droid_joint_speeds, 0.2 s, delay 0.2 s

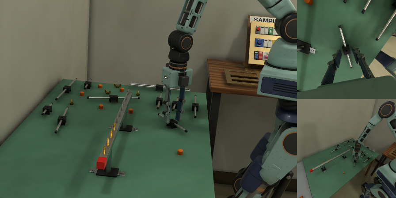R joints -17 42 14 121 -28 21 91, 381 202 43, 0 0 -100, -59 -80 0, 42. Torso joints 399. Base. Camera -45 1745 658, 30 -89 -33, -94 -35 8

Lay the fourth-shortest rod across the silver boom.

[0.00, 0.00, 0.00, 0.00, 0.00, 0.00, 0.00, 0.69, 0.000, 0.000, 0.000, 0.00]
